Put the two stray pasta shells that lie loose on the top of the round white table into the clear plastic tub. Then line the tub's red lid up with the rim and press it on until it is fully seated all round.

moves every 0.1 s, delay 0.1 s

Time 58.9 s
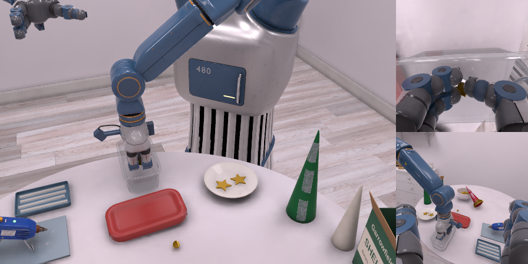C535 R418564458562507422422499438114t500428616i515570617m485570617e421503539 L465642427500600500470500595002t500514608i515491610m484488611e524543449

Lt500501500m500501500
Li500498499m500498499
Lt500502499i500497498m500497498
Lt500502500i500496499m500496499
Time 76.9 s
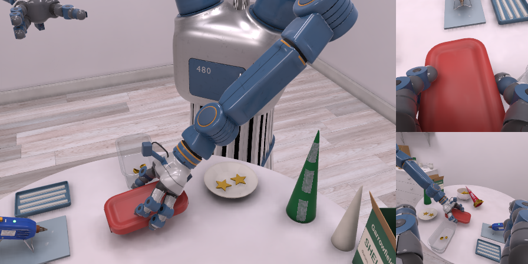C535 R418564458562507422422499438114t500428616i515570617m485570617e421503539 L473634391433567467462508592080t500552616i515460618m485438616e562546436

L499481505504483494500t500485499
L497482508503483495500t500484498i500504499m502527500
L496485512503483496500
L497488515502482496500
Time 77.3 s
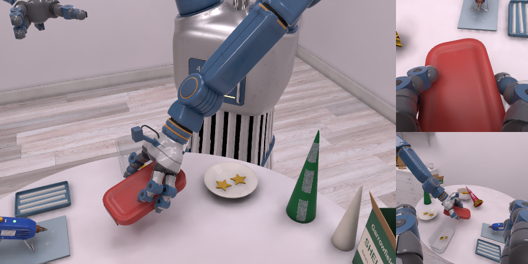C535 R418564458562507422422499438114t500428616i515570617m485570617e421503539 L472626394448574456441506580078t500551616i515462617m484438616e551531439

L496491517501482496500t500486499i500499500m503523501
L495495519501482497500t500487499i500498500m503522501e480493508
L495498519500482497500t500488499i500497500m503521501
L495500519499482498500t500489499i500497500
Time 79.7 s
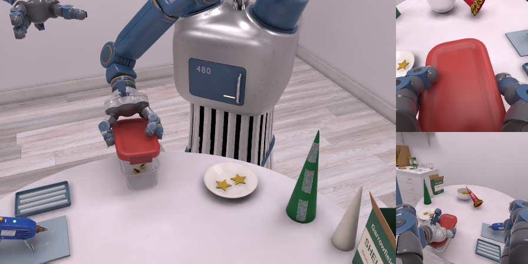C535 R418564458562507422422499438114t500428616i515570617m485570617e421503539 L463624431523554419403504476079t500552615i515461617m484439616e507543464

L503515500t500489500m502520501
L501513500501500501500
L499508499i500498501
L498503496i500499501m502521501
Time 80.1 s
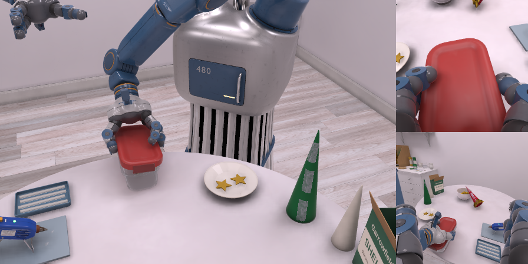C535 R418564458562507422422499438114t500428616i515570617m485570617e421503539 L464630430522556420403502475080t500552615i515460617m485439616e507546464

L497500495
L497499495t500488500i500501500m502523501
L498500497501500498500t500487500
L499502498503500497500i500502500m502524501
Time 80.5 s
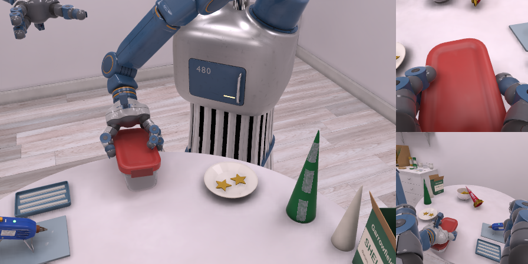C535 R418564458562507422422499438114t500428616i515570617m485570617e421503539 L462630428522557421403503475081t500553615i515459618m485439616e507547464

L499502499504500497500
L499503499504500496500
L499503499503500497500
L500503500502500498500t500486500
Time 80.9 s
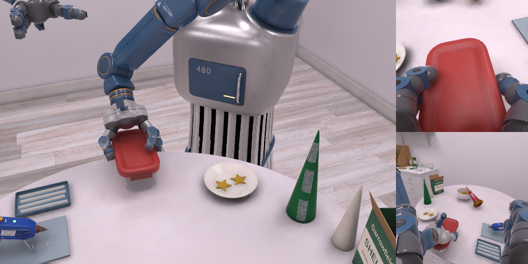C535 R418564458562507422422499438114t500428616i515570617m485570617e421503539 L462632428525560424404510475080t500553615i515460618m484440616e507549465

L500503500
L500503500
Lt500485499m502525500
hold
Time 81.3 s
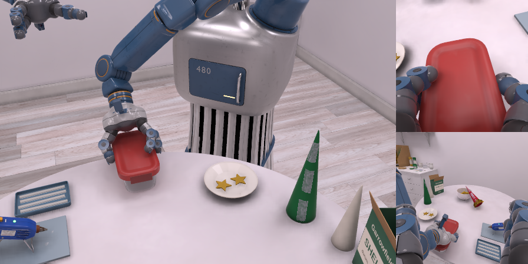C535 R418564458562507422422499438114t500428616i515570617m485570617e421503539 L462633427526560425404511476080t500553616i515461618m484440616e507550465

hold
L500502500m503523501
L500504500
L501504501
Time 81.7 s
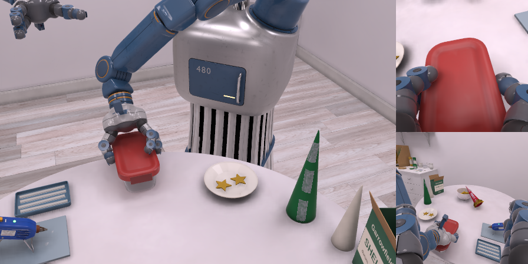C535 R418564458562507422422499438114t500428616i515570617m485570617e421503539 L462633427526560424404511475080t500552615i515461618m485439616e506551465

L501505501t500487499m501522501
L501507500
L501508500
Lt500489500i500499500m499522502
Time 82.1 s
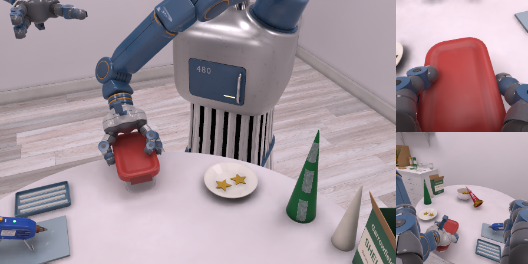C535 R418563458562507422422499438114t500428616i515570617m485570617e421503539 L462634427526560424404510475080t500552615i515461618m487438616e506551465

L501507500501501499500t500490500i500498500m498522502
Lt500491500m498521502
Li500498500
L501505500t500492500i500498500m497520502
L501502500
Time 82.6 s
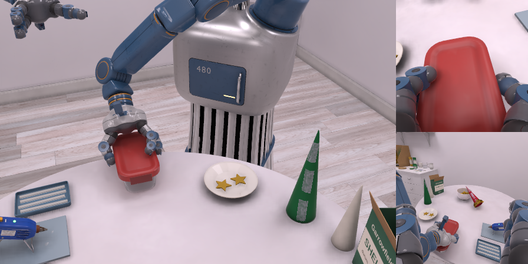C535 R418563458562507422422499438114t500428616i515570617m485570617e421503539 L462634427526560424404511475081t500552615i515459617m487438616e506552466

L501500500t500494500m498515502
L501500500t500498500i500501500m500505501
Lt500500501i500501500m501499500
Lt500501500i500499500m501498500
Lt500501500i500498500m501498500
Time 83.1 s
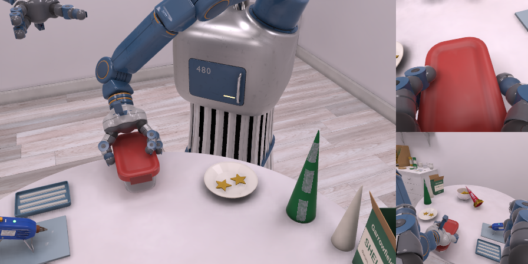C535 R418564458562507422422499438114t500428616i515570617m485570617e421503539 L462634427526560424404511476084t500554615i515458617m486437616e506551465

Lt500502500i500497501m501498500
Lt500506500i500491501m500495500
Lt500511500i500478500m499493501
Lt500509501i500476499m498495502
Lt500507500i499477496
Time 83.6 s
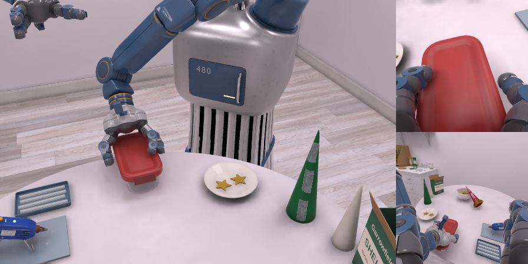C535 R418564458562507422422499438114t500428616i515570617m485570617e421503539 L462634427526560424404512476101t500562615i516447619m486429616e506551465

Li499489497m499500501
Lt500502500i500498499m499501501
L500498501i500502501m499502501
L499489501i500503501
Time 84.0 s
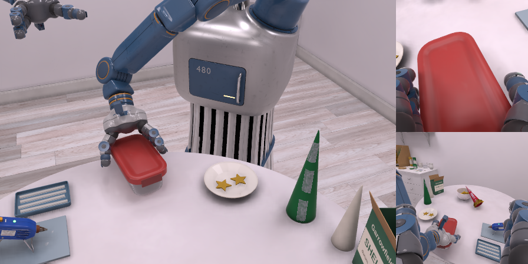C535 R418564458562507422422499438114t500428616i515570617m485570617e421503539 L462634427526560424404512476114t500567615i515432617m485428617e506551465

L499479503t500498501m500503501
L498471509t500496501i500504501m500504501
L496466515t500500501i500501500m500502500e502479498
L493464520t500501500m500503499e499477503
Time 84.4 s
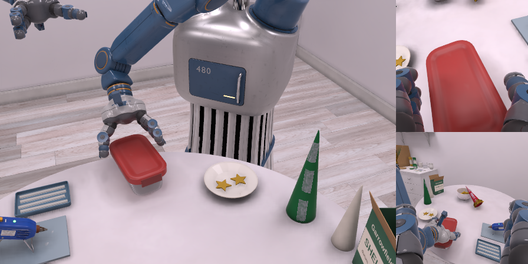C535 R418564458562507422422499438114t500428616i515570617m485570617e421503539 L461624430526560424404511476109t500565616i515435618m485432618e507542464

L493464523m500503499e497475507
L493466524i500499500e497477508
L494471520e498482507
L497484511e499491504
